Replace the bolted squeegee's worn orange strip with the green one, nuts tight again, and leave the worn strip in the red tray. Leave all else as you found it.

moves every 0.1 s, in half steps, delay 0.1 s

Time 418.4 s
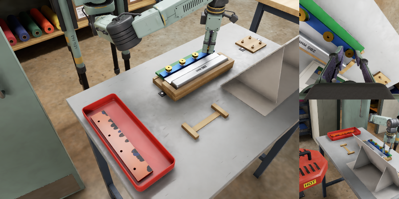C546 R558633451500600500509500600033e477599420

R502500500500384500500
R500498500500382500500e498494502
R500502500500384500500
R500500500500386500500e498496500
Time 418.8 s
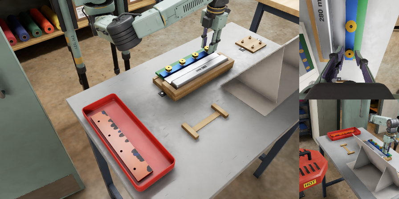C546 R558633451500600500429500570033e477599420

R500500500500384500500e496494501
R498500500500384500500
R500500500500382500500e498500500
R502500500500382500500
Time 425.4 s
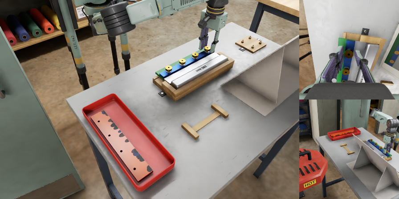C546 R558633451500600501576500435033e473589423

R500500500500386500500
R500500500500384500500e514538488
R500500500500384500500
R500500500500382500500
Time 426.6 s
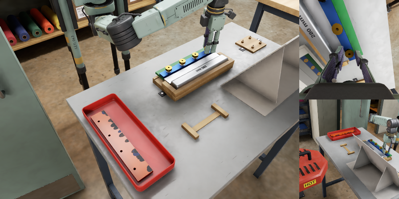C546 R558633451500600500467500594033e477599420

R500502500500384500500
R500498500500382500500e500500500
R500500500500384500500e500496502
R500500500500384500500e500500500
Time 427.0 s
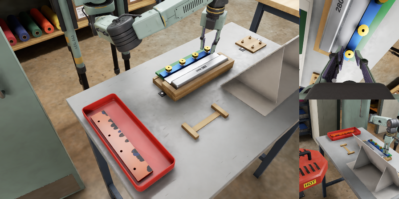C546 R558633451500600500406500534033e477600419

R500500500500384500500e498496500
R500500500500386500500
R500500500500382500500e500500500
R500502500500384500500e500496502
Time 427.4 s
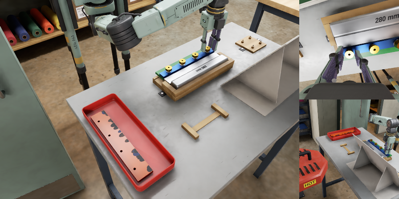C546 R558633451500600500414500448033e477600419

R500498500498384500500
R500500500500384500500e500502500
R502500500500382500500
R500498500500410498500e502506498
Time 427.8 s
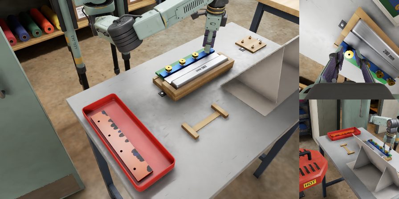C546 R558633451500600500485500401033e478600420

R500500500500456500500
hold
hold
R500500500500500500482
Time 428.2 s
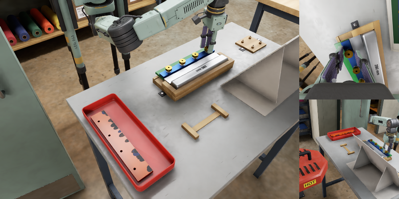C546 R558633451500600500526500404033e478601419

hold
hold
hold
hold
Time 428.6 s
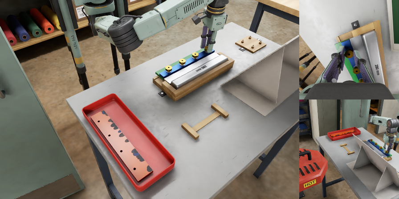C546 R558633451500600500526500404024e478601419

hold
hold
hold
R500500500500504500500
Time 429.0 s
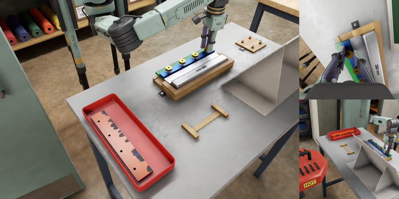C546 R558633451500600500526500404024e478601419

R500500498500524500500
R500500498500550500500
R500500500500580500500
R500500500500604500500
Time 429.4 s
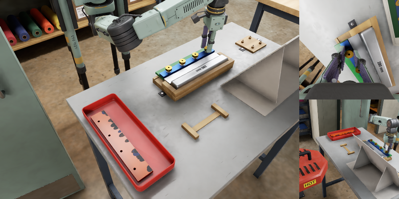C546 R558633451500600500508500400024e477600420

R500500500500614500500
R500500500500618500500
R502500500500616500500
R502500500500618500500e491476509
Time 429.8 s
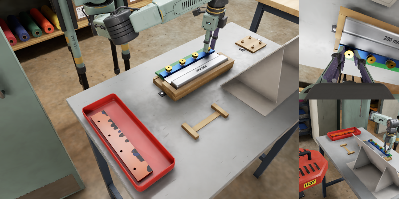C546 R558633451500600500432500427024e475594421

R502500500500618500500e497488505
R502500500500618500500e500500500
R502500500500618500500e500500500
R502500500500616500500e502502500
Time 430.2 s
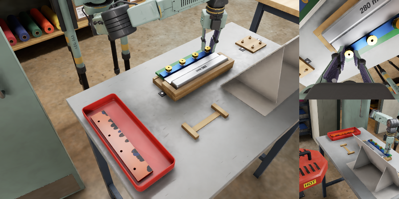C546 R557633451500600500400500507024e474591422

R502500500500616500500e500498502
R502500500500616500500e502500502
R502500500500618500500e502500502
R504500499500616500500e506508497
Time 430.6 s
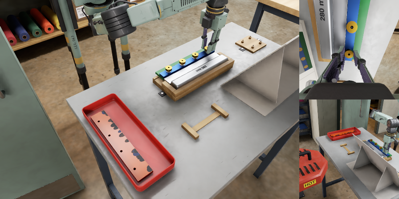C546 R557633451500600500442500581024e473590422

R504500499500618500500
R504500499500618500500e502506498
R502500498500616498500
R502500498500616498500e500504498
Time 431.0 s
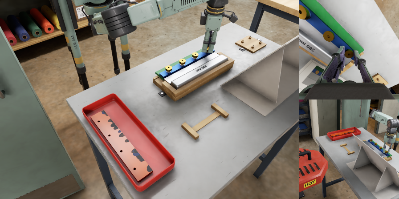C546 R557633451500600500526500597024e474591422

R502500498500618500500e500502500
R502500498500616500500e502506498
R502500498500618500500e498498500
R502500498500618500500e502504498
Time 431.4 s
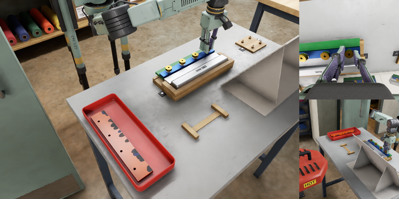C546 R557633451500600500591500542024e474591422

R502500498500618500500e498496500
R502500498500618500500
R502500498498616500500e497492505
R502500498498610500500
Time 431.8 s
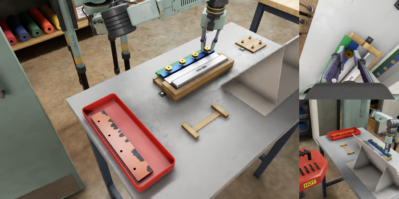C546 R558633451500600501590500456024e473589423

R502500498500568500500
R500500498500524500500e498498500
hold
hold
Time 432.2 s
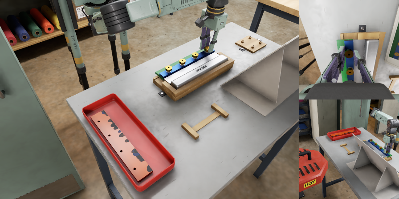C546 R558633451500600500556500417024e473588423

R502500498500498500510
R502500498500498500509
R500500500
hold
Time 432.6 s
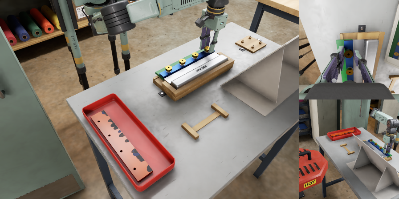C546 R558633450500600500556500417031e473588423

R500500500500496500500
R500500500500478500500
R500500500500452500500
R500500500500422500500
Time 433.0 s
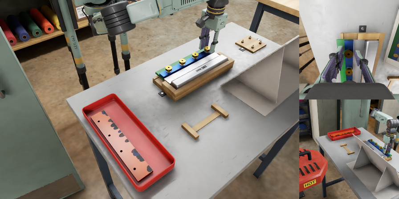C546 R558633451500600500562500421033e473589423

R500500500500398500500
R500502500500388500500
R500502500500388500500e514538488
R500500502500388500500
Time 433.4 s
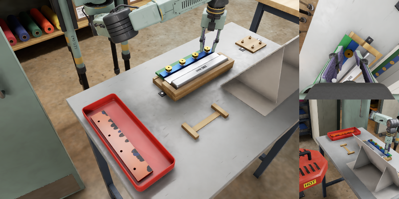C546 R558633451500600500598500480033e475594421

R500500500500388500500
R500500500500390500500e502504500
R500500500500386500500
R500500500500390498500e502502500
